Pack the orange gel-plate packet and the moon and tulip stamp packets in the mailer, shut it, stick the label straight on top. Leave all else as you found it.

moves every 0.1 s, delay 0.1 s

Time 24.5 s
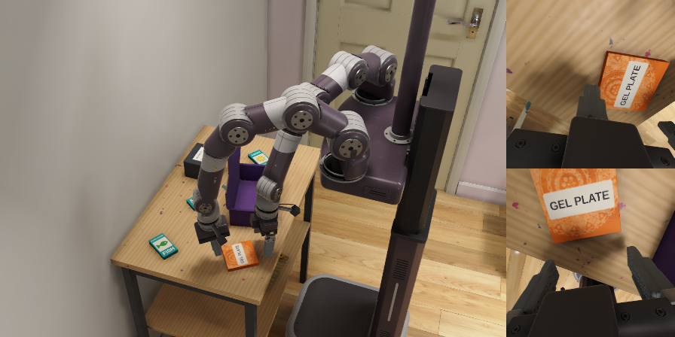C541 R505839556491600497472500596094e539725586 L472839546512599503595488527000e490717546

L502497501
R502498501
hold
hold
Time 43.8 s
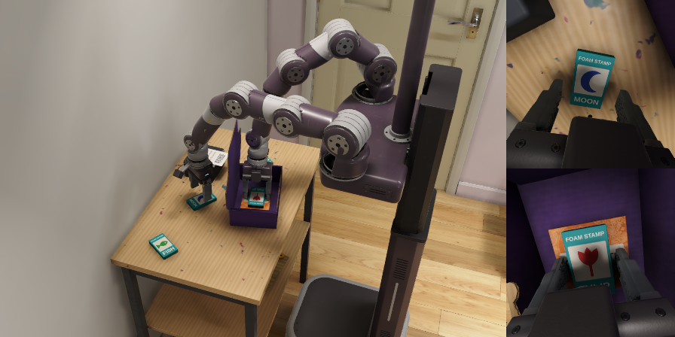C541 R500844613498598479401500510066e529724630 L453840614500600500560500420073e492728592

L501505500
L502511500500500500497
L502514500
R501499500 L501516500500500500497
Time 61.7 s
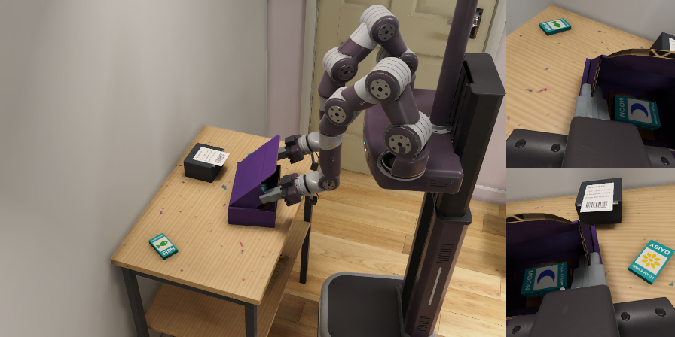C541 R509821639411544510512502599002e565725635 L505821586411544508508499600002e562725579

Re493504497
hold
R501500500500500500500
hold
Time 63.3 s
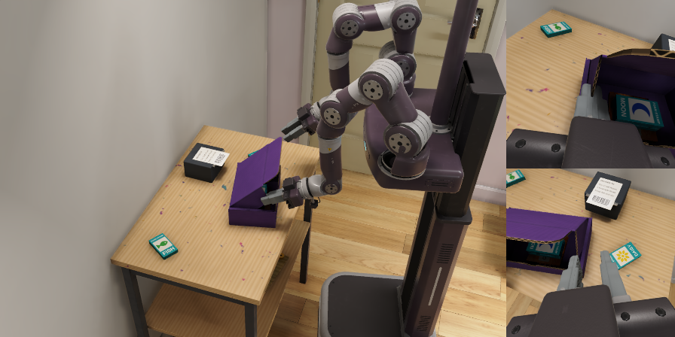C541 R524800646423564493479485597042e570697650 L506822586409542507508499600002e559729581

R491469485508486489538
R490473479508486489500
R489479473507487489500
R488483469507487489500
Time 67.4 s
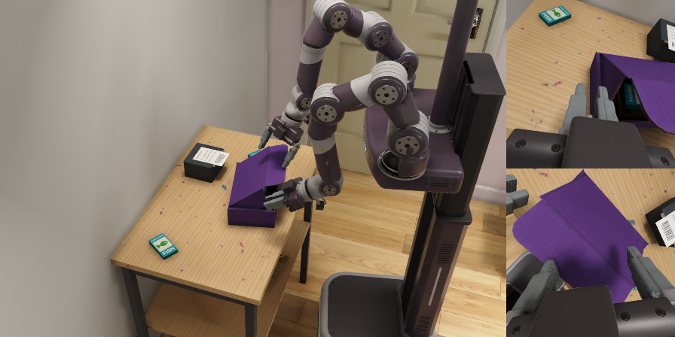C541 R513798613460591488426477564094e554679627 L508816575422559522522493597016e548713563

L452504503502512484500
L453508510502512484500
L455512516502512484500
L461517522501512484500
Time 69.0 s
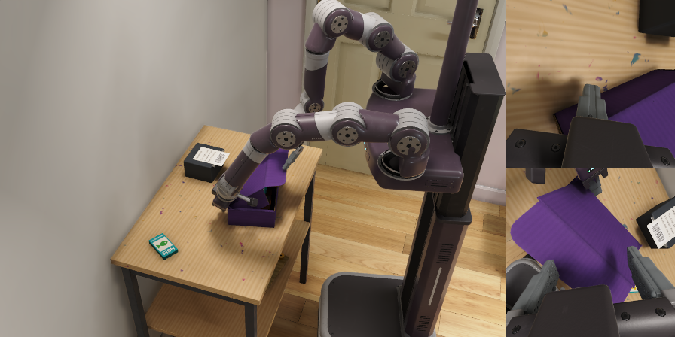C541 R514799613449585490432466565094e554682623 L473839600484585551549462579000e523734565

R495516501
R494517501500500499500
R494517501500500497500
R494516501500500494500
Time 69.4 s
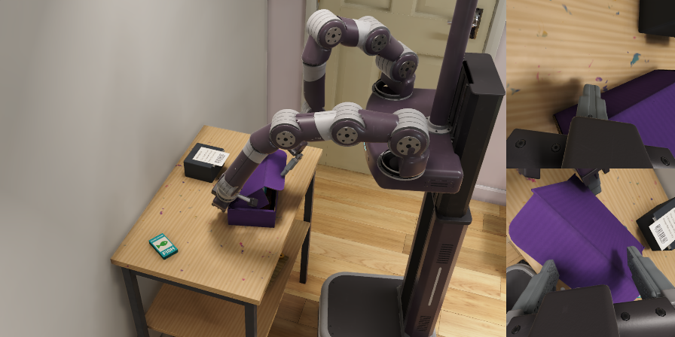C541 R513806613446584490433464565094e550689622 L473839600484585551549462578000e523734565

R493515501499499493500
R492516500499498492500
R491516501499499492500
R491514501499499493500
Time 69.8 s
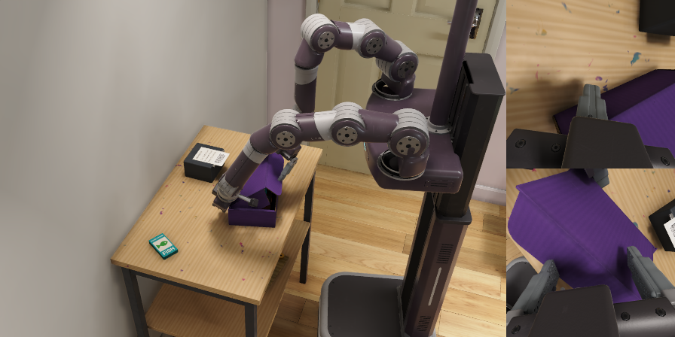C541 R510813614456589489428472564094e546693624 L473840600484585551549462578000e523734565

R491513500499499493500
R492511500499499493500
R492511501499500493500
R494511502499500495500
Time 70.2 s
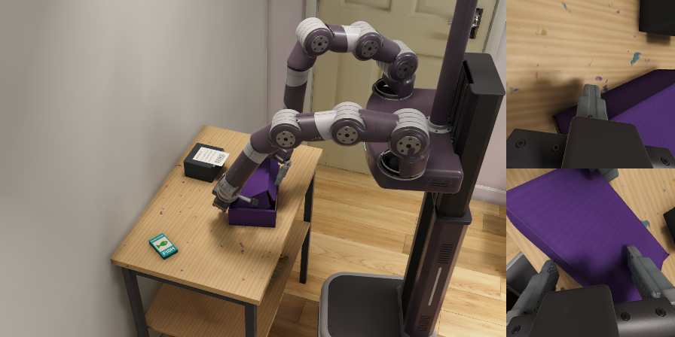C541 R507818614466593487424481562094e543698627 L473840600484585551549462579000e523734565

R497511501
R501511500500501502500
R505510500500502506500
R508511501501500506500
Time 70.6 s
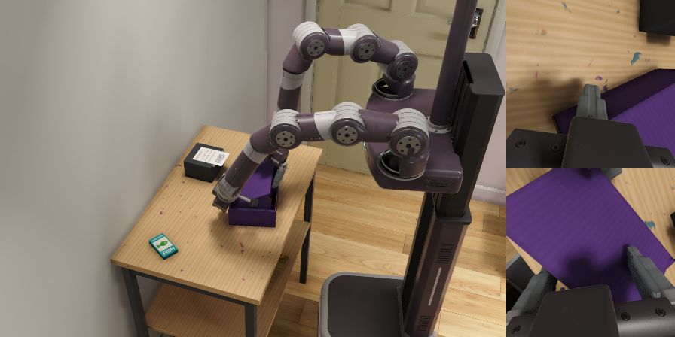C541 R505822614469594487423483561094e541701627 L473840600484585551549462579000e523734565

R509511501502497505500
R510512502504492501500
R512512502505488497500
R512512503506485493500
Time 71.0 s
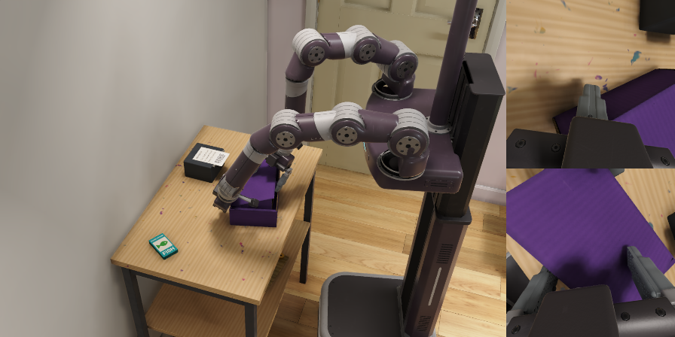C541 R508826614462592489421474556094e541705624 L474840600485585551549462578000e523734565

R511513505507484491500
R510514507507485491500
R508514507506486492500
R506509505504490494500
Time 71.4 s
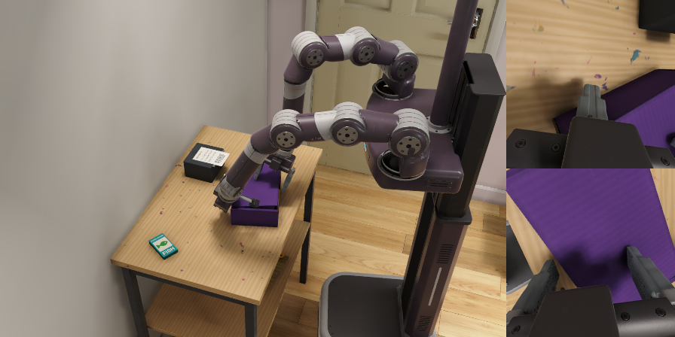C541 R511831616473596491409478535094e540708625 L474840600485585551549462578000e523735565

R504505503503494496500
R504503502
R503503501500499499500
hold
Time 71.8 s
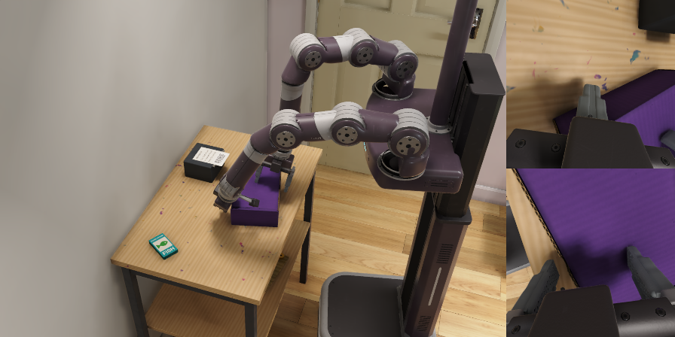C541 R512833617478597494405481524094e539709625 L474840600485585551549462578000e523734565

hold
R503499500 L501496500
R502495500 L501492500
R501486501498500500500 L501485500499501501500
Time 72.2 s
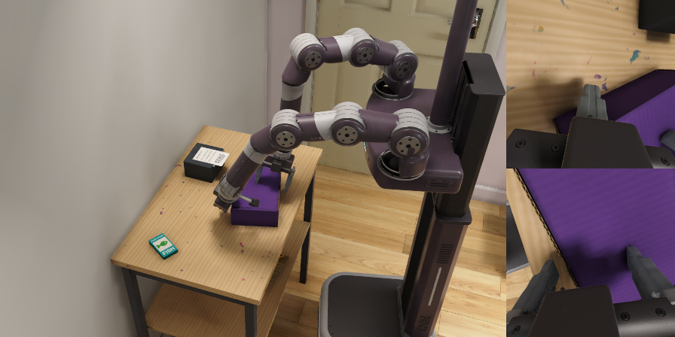C541 R512833617478597493405480524094e539709625 L474840600485585551549462578000e523734565

R497478503497499502500 L502479501498503502500
R491474509494497506500 L504476500495507503500
R484474516492496510466 L507478500493511504500
R479478522490495513500 L510480500491514506500
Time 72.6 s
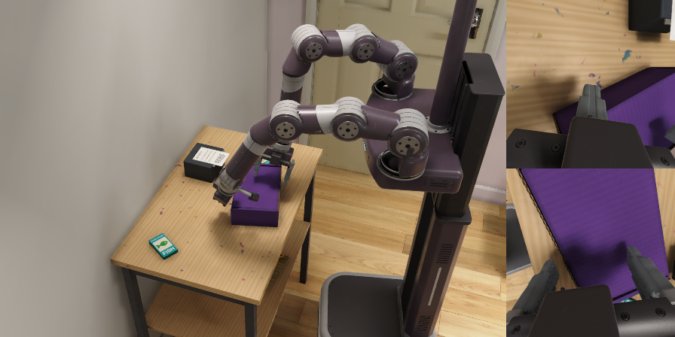C541 R510825619475596488405478523094e540702630 L475832600485586549554466577000e523726566

R474483526490495515500 L515482500490516506500
R474488529492495516500 L519485500490516506500
R473491531493496518500 L521487500490516506500
R474494531495496519500 L523489499490516506500
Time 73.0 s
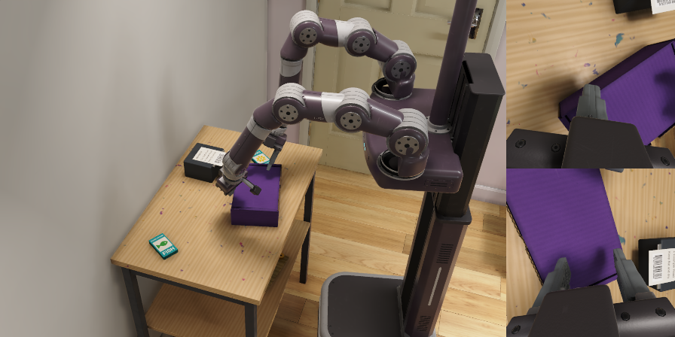C541 R500818629458587474410462520060e538700645 L480825600487591540572481567000e525715569

R475497531496497519500 L523490499491516505500
R477500531498498520500 L520491499492514504500
R478504530499499520500 L516492499493511503500
R479509528500500520500 L510495499496507502500
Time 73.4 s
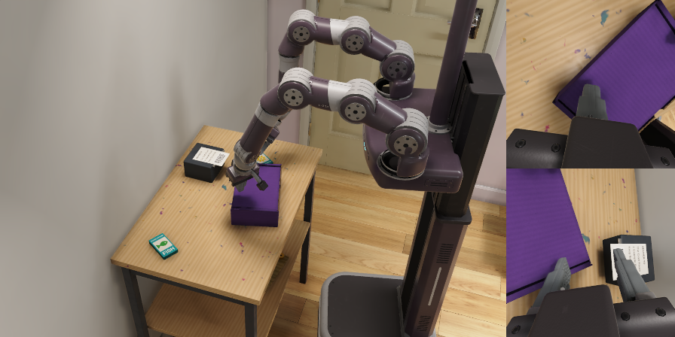C541 R489816642438571466422440519060e537708660 L488821600487594531586495551000e529706573

R480514524501501520500 L505498499
R480516515503501519500 L502499499
R481515508503502517500
R487511502503502512500
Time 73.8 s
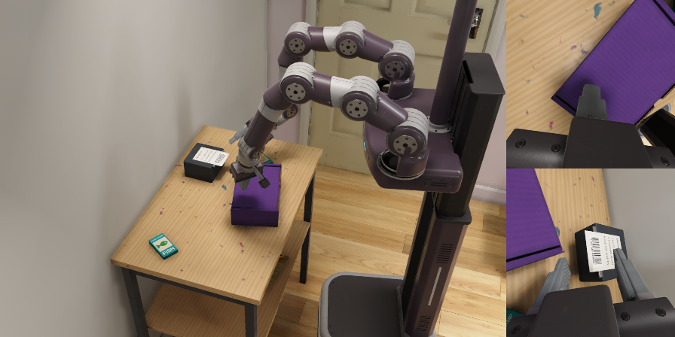C541 R480821652421551466441421518060e536724669 L490819600487595528589498546000e530704574

R492506499502502507500
R497502498501501503500
hold
R501500499
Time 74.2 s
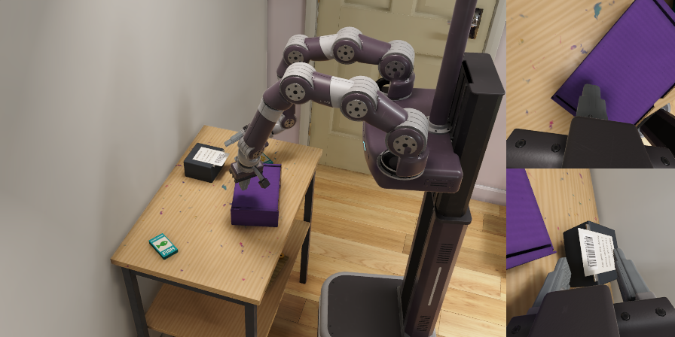C541 R476824652415542468451414517060e536732668 L490819600488595528589498546000e530703574

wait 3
R501499499
hold
R501499499
hold
hold
R498499499500500501500
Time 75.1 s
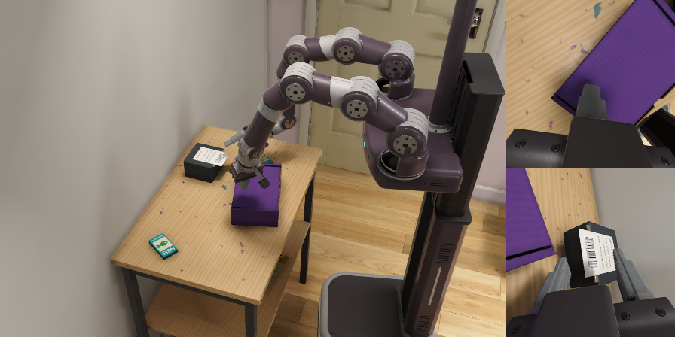C541 R476825652415542469451414517060e536733668 L490819600488595528589498546000e530704574

R495499499
R491499498501500501500
R488500498501500502500
R489501497
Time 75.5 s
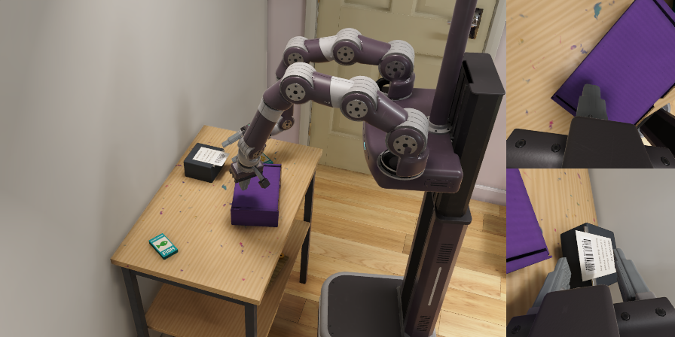C541 R473825652414541469452414517060e535733667 L490819600488595528589498546000e530704574

R492502497
hold
R499499499
hold
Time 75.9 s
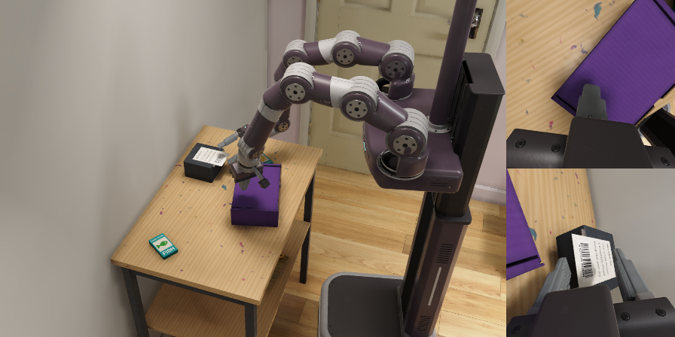C541 R470826651414540469453413517060e535736666 L490819600488595528589498546000e530704574

R501499500500500500460
R501499500500500500460
R501499500500500500460
R501499499500500500476
hold
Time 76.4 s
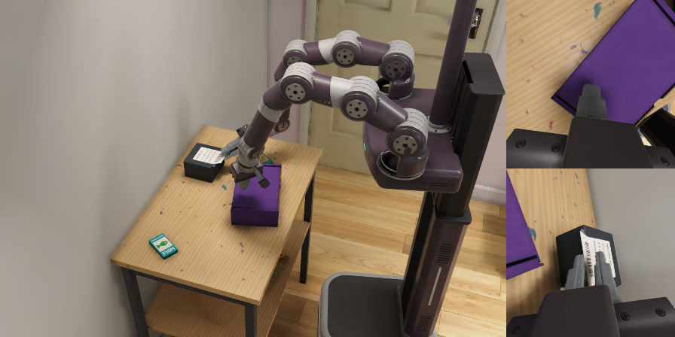C541 R469826651414540469453413517015e535736666 L490819600488595528589498546000e530704574

hold
hold
hold
R501496500
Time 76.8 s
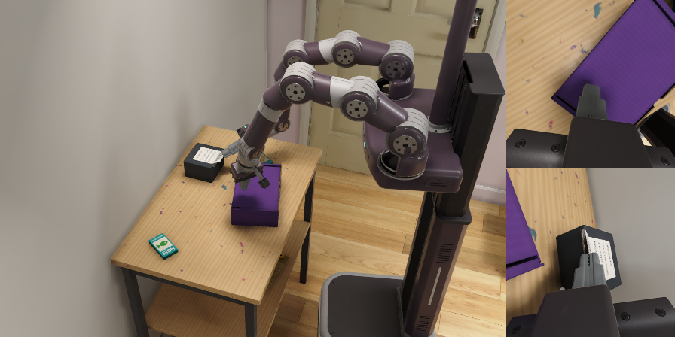C541 R470826651414540469453413517000e535735666 L490819600488595528589498546000e530704574

R501491499
R501483499
R502477498500499500500
R506471494500497500500
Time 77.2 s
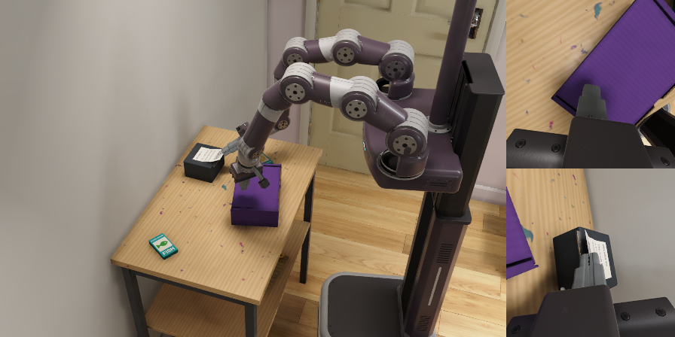C541 R470823651414541469453413517000e535732666 L490820600488595528589498546000e530704574

R512470488500495500500
R521476479500494501500
R529485472500494501500
R534493468500493500500
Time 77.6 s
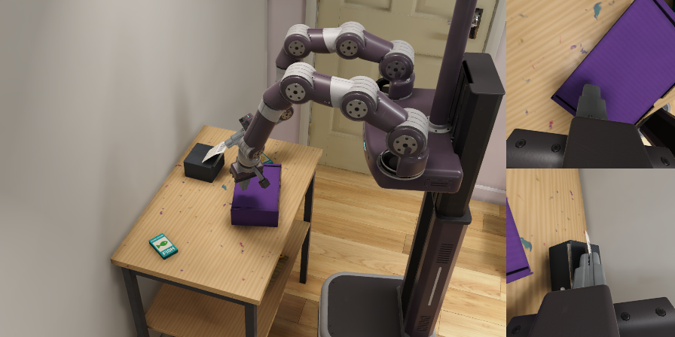C541 R475812646416541464452413514000e535721665 L490819600488595528589498546000e530704574

R537498466499493500500
R538500465499493500500
R537499465500493500500
R537500465500493500500e496505480 Le500501500
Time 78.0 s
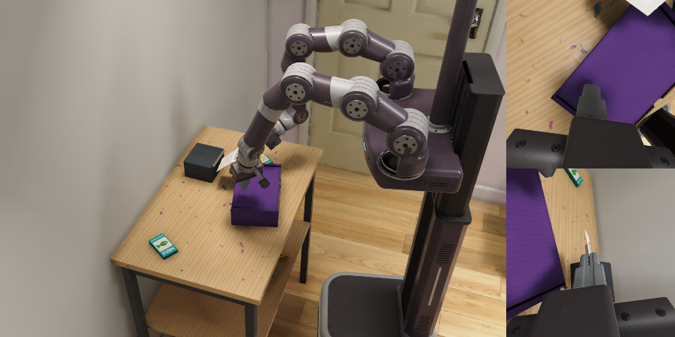C541 R489810633419541457451413510000e536718658 L490820600488595528589498546000e530704574

R537501466500493501500
R534507469500493501500 L502500501
R531512474499494500500 L502500505
R524518482499496500500 L504501516500501500500
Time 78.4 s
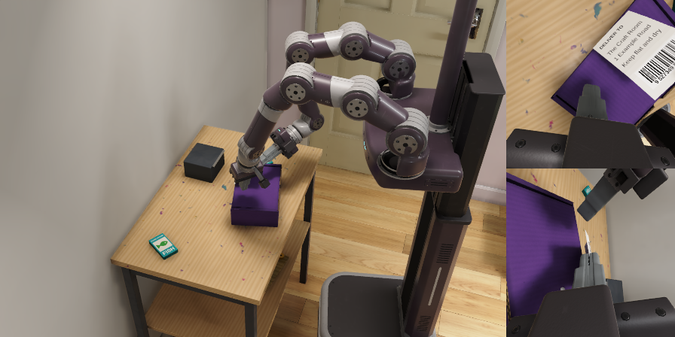C541 R504811619424541450450413505000e535721649 L490820600488595528589498546000e530704574

R518522490 L505502526
R512523496 L506505531
R509522499 L506508530
R505517500 L504511525
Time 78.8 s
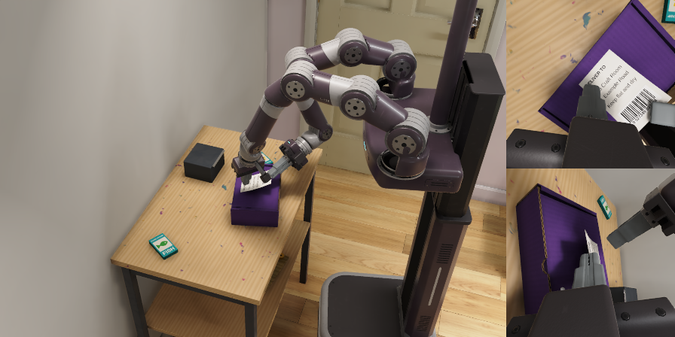C541 R512820614426540447450413504000e535732644 L492821609488595528589498545000e531706580

R503512500 L503513518500501500500
R502506500 L502511511
L502507506500500500500
L501502502
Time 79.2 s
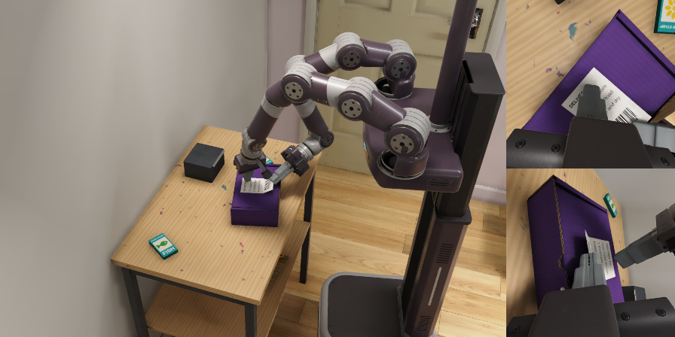C541 R513826614426540447450413504000e536738644 L493826617489595528590498544000e532711586

L501500500
hold
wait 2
L501500500
L501502500
